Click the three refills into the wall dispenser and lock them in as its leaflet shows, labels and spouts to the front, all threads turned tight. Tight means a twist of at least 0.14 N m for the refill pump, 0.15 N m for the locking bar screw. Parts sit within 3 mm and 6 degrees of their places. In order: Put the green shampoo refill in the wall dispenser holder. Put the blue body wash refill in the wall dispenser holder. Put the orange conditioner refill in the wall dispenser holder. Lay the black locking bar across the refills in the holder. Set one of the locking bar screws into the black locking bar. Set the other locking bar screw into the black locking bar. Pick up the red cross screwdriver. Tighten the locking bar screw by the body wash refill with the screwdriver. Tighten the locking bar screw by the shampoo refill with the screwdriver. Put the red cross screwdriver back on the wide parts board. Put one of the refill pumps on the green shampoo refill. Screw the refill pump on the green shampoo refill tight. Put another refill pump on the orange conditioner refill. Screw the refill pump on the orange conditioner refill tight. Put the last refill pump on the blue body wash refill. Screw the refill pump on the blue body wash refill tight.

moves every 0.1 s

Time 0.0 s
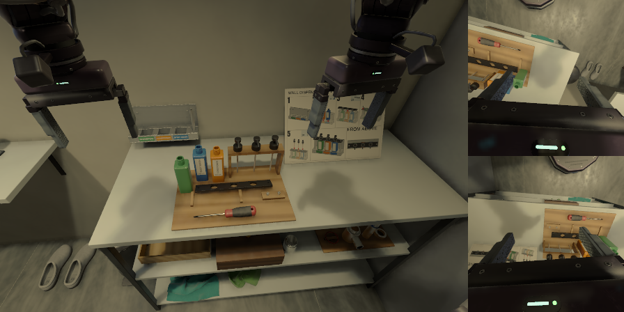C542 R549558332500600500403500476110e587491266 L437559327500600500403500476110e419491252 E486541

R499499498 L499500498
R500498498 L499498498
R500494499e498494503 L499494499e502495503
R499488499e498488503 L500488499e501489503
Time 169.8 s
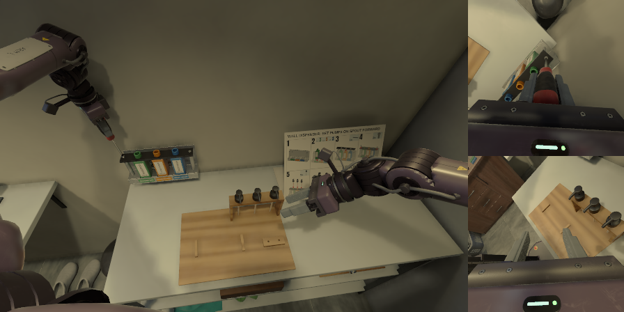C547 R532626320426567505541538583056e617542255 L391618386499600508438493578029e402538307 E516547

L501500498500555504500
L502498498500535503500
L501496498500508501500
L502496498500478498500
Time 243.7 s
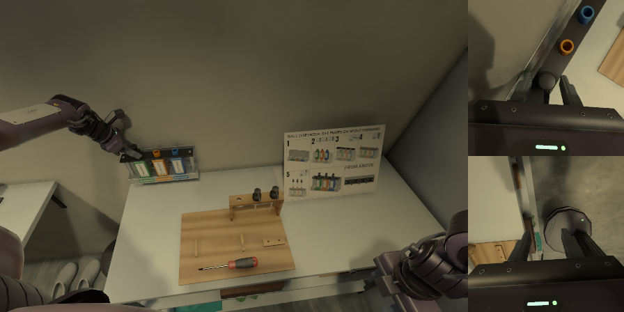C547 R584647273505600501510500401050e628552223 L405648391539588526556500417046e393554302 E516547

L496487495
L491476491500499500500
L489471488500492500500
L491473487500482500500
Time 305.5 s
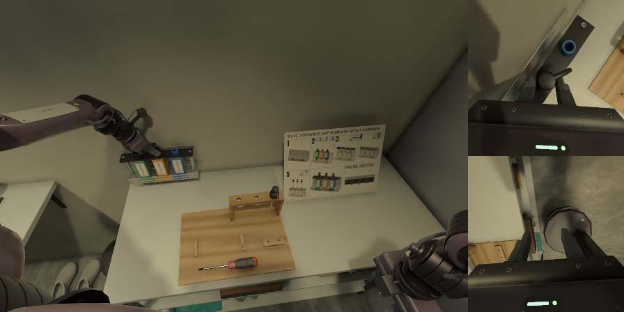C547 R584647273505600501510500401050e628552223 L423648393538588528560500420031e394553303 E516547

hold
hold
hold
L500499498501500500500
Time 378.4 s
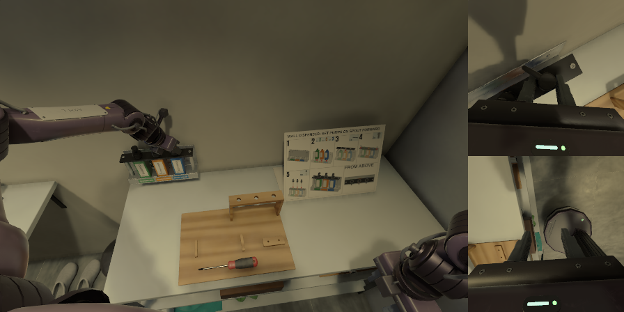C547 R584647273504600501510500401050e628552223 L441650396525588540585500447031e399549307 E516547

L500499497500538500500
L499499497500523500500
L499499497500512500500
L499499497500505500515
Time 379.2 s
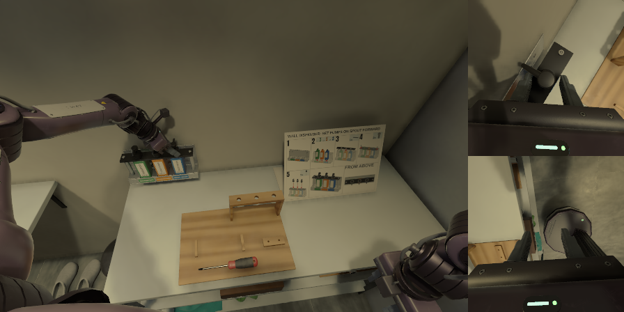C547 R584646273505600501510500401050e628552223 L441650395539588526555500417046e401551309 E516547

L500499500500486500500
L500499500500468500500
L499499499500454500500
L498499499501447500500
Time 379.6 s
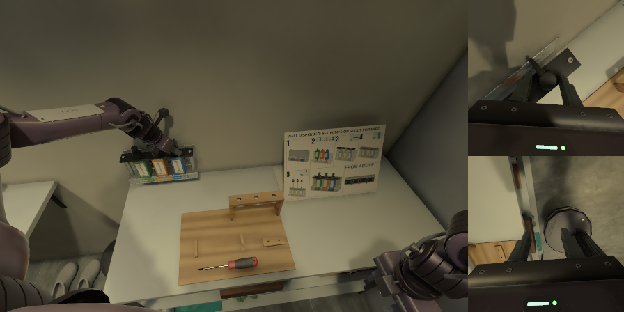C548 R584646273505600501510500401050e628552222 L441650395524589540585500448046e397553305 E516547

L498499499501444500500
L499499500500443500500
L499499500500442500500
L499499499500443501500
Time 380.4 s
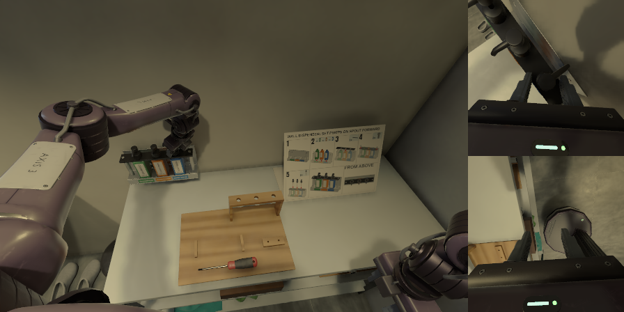C548 R583647273504600501510500401050e627552222 L439650395460588524551500586046e430561320 E516547

L498497497500487500500
L499499497500495500500
hold
hold
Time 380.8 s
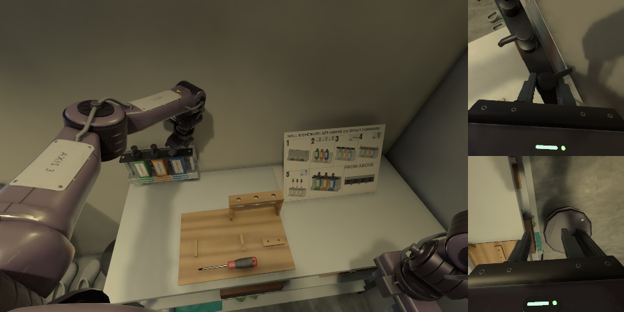C548 R583646273504600501510500401050e627552222 L439649395457588519540500592031e436562321 E516547

hold
hold
hold
hold
L498499499500514500500
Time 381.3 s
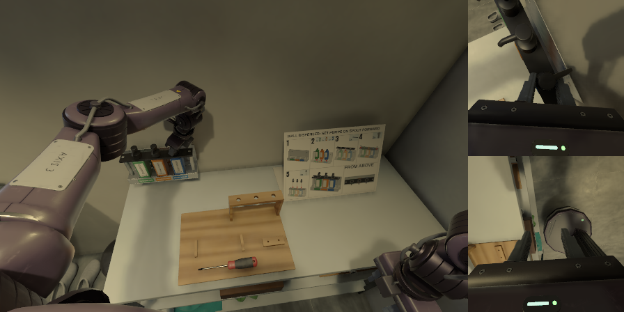C548 R583647273504600501510500401050e627552222 L439649395457588520542500591031e436562321 E516547

L498500499500529500500
L498500499500539500500
L498500499499548500500
L499500499499554500500e452484479
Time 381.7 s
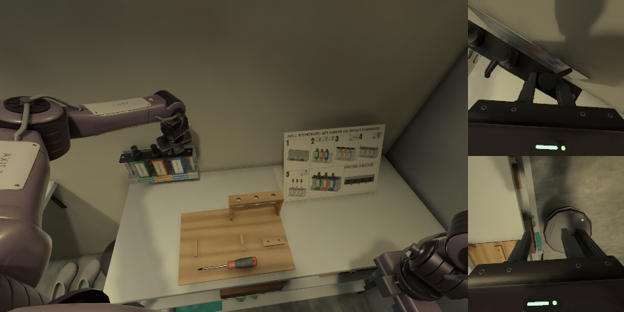C547 R583646273504600501510500401050e627552222 L440649396479588542589500546031e414556316 E516547

L500500499500556501500
L500500498500556501500
L500500498500556500500
L500500498500554501500
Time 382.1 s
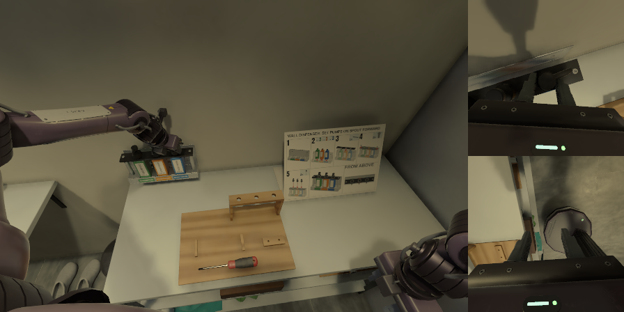C547 R584646273504600501510500401050e628552223 L441649396517588544593500464031e398552307 E516547

L500500497500550501500
L499500497500540501500
L499500497500526501500
L499500498500514501500
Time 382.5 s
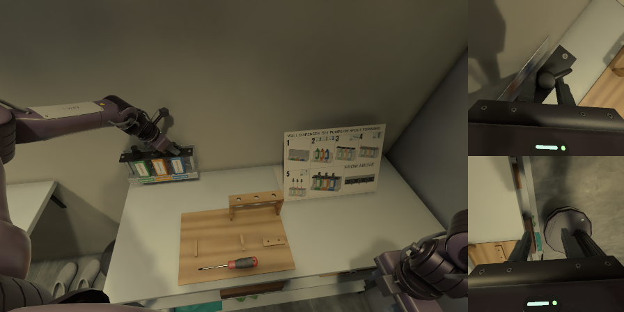C548 R584646273504600501510500401050e627552222 L441649395537588530564500423031e399551307 E516547

L499500498500506501515
hold
L499500498500501500500
hold
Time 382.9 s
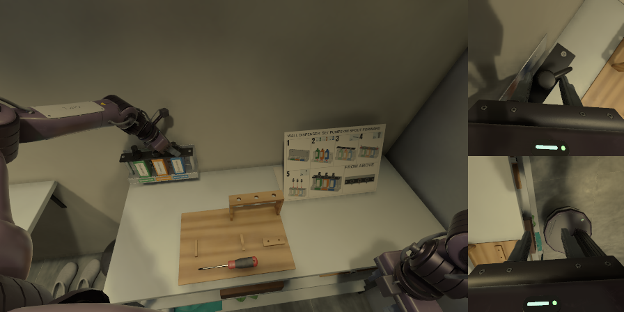C547 R584646273505600501510500401050e628552222 L441650395538588528561499421046e400551308 E516547

hold
L497491496
L492479493
L490472490501495500500
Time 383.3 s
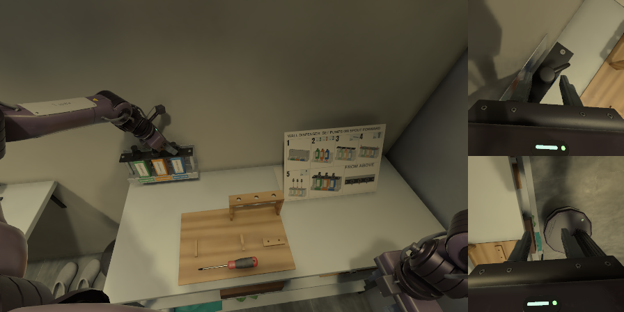C548 R584646273504600501510500401050e628552222 L438644393537588529562500421046e398549306 E516547

L490471487500487500500
L495477487499473500500
L503486489500457501500
L509494493500448501500
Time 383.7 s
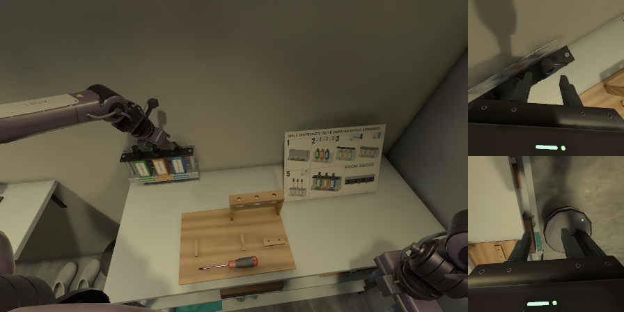C547 R584646274505600501510500401050e628552223 L438636389518588543592500461046e390547298 E516547

L512498496500446500500
L513499500500447500500
L512499502500447500500
L510500503500447500500
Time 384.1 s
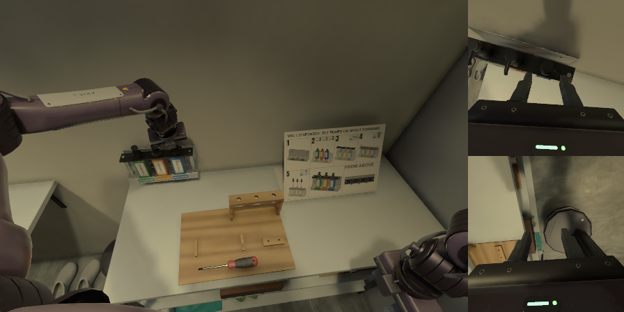C547 R584646274504600501510500401050e628552223 L442636389482589543592500540046e402548309 E516547

L508503505500448501500
L505508506500452501500e575507531
L498517507500461500500e567510520
L491521509500472500500
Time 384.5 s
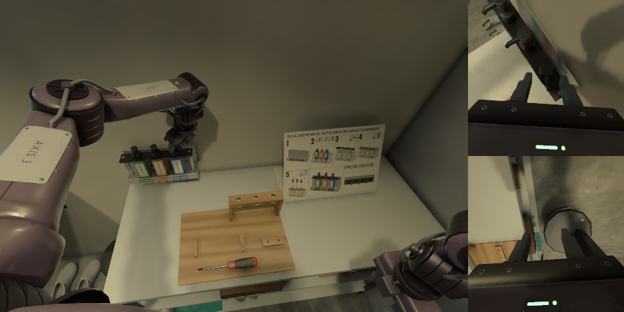C547 R583647273504600501510500401050e627552223 L442642393459588522548500588046e429552321 E516547

L488524505500485500500
L489520502501494500480
L491512501
L495506500
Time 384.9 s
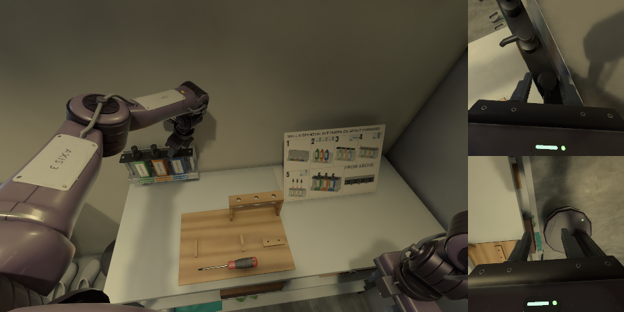C548 R583647273504600501510500401050e628552222 L439650395457588518539500592046e438559322 E516547

L498502499
hold
hold
hold
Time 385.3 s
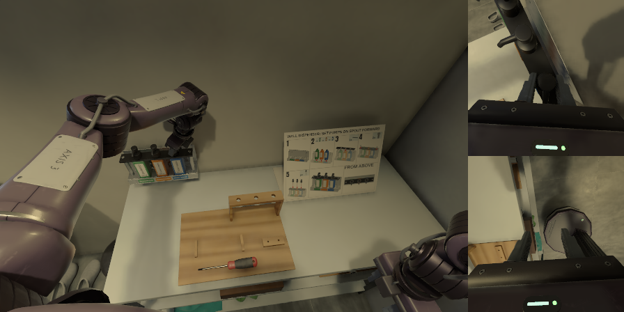C548 R583647273504600501510500401050e627552222 L439650395457588519539500592031e437559322 E516547

hold
hold
L499499498499517500500
L499500499499534500500e452490492
L499500499499545500500
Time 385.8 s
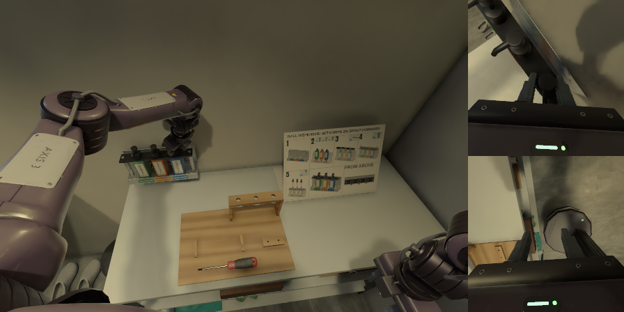C548 R583647273504600501510500401050e627552222 L439650395463588529561500579031e426556320 E516547

L500500498499551500500
L500500498499550500500
L500500497499546500500
L500500497500534500500
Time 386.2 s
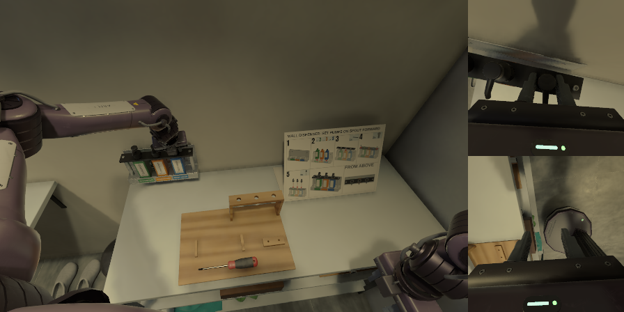C548 R584646273504600501510500401050e628552222 L440650396492588546599500517031e405551311 E516547

L499499497500521501500
L499499497500511501500
hold
hold
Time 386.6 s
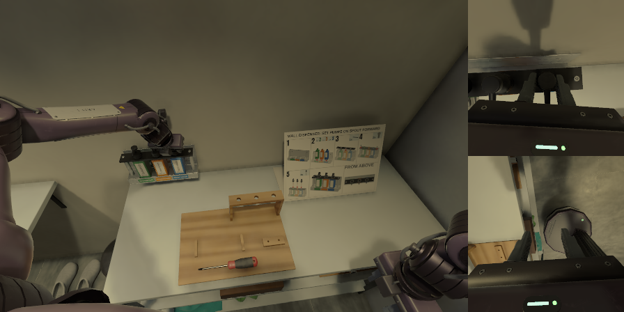C548 R584646273504600501510500401050e628552222 L440650396501588548600500498031e401551309 E516547

L498499498499501500515
hold
hold
hold
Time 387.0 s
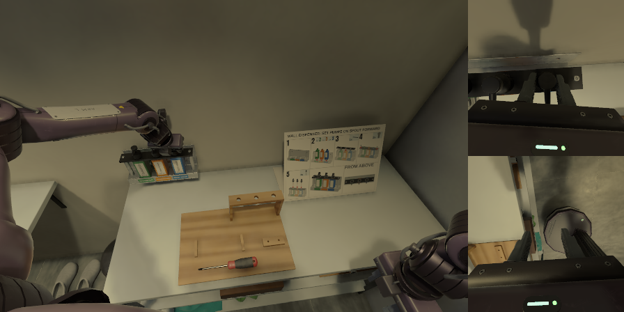C548 R583646273504600501510500401050e627552222 L440650395501588547600500497038e401551309 E516547

hold
hold
hold
hold
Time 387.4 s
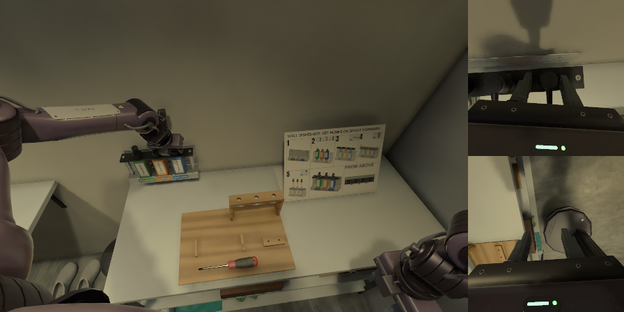C547 R584646273505600501510500401050e628552223 L440650396501588547600500497046e401551309 E516547

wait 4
L500499499
hold
hold
hold
L500491495e500494499
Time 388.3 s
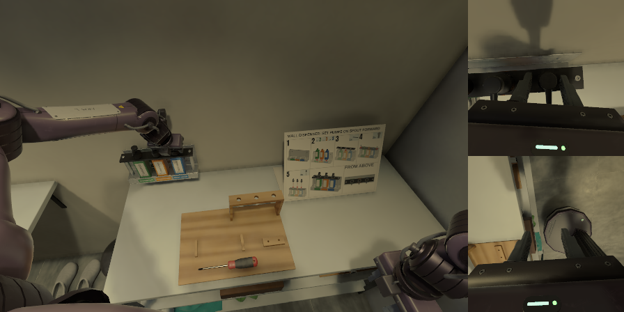C547 R584646273504600501510500401050e628552223 L440650396501588547600500497046e401551309 E516547

L500482490
L500475486
L500473484500500500524
L497470482
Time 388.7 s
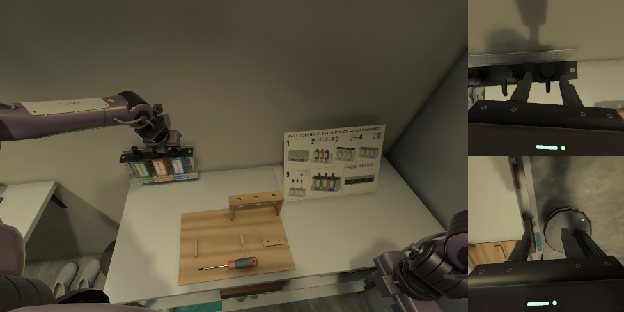C547 R584647273504600501510500401050e628552223 L440640391501588547600500497046e396547304 E516547

L494469480
L485470476
L478474474
L477479475
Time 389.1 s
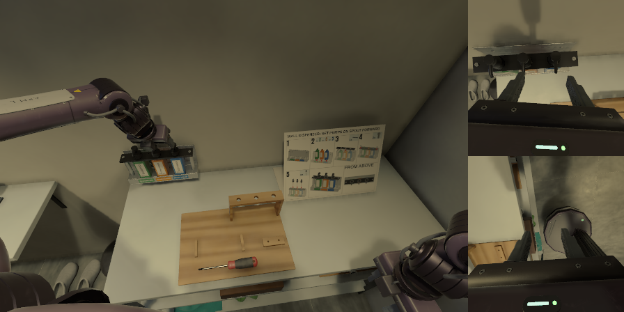C547 R584647273504600501510500401050e627552223 L434628381501588547600500497070e386545293 E516547

L482482480
L489486486
L494491491
L498495496
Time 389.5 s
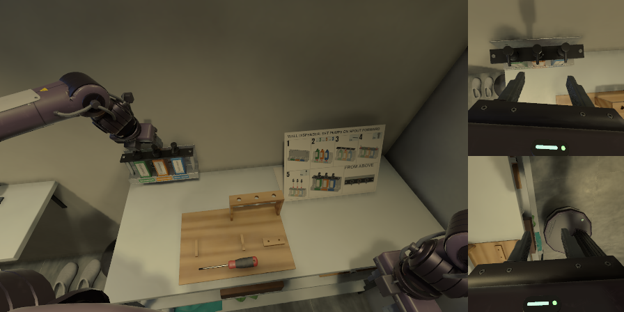C547 R584647274505600501510500401050e628552223 L428622375501588547600500497070e380547286 E516547

hold
hold
hold
hold
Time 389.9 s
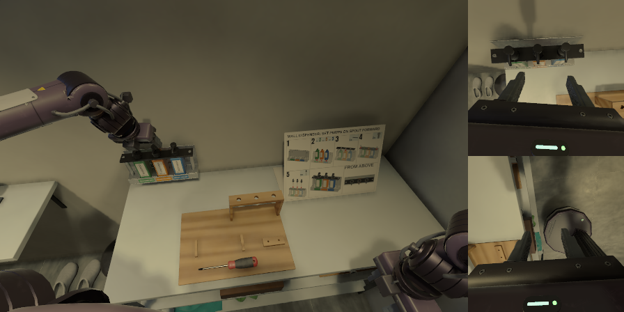C547 R584647273504600501510500401050e628552223 L428621374501588547600500497070e380547285 E516547

hold
hold
hold
hold
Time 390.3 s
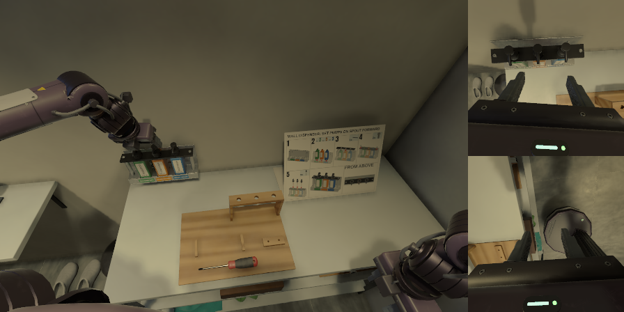C547 R584647274505600501510500401050e628552223 L428621374501588547600500497070e380547285 E516547

hold
hold
hold
hold
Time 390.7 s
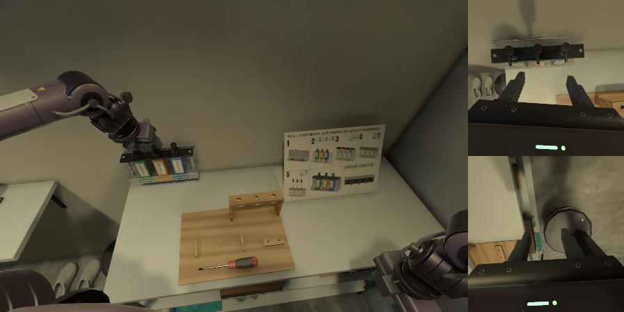C547 R584647274505600501510500401050e628552223 L428621374501588547600500497070e380547285 E516547

done
